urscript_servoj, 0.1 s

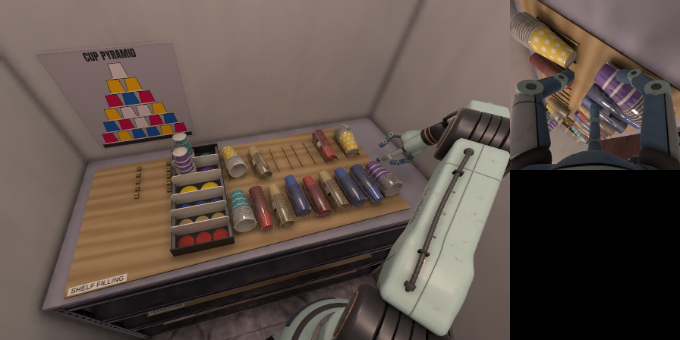R joints 65 62 55 40 68 114, 391 -547 108, 46 25 -85, -86 34 -37, 70, tips 0 -43 146, 38 22 147, -38 21 146. Torso joints 307. Base. Camera 40 177 737, 59 -28 -75, -43 -90 0
servoj([1.1275, 1.0890, 0.9602, 0.6959, 1.1824, 1.9979])
rq_move(129)
set_thumb([0.000, -0.043, 0.146])
set_index([0.038, 0.022, 0.147])
set_middle([-0.038, 0.021, 0.146])
set_torso([0.307])
set_base([0.000, 0.000, 0.0000])

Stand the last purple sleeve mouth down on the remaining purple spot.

servoj([1.1234, 1.0952, 0.9624, 0.6987, 1.1731, 1.9952])
rq_move(128)
set_middle([-0.038, 0.022, 0.146])
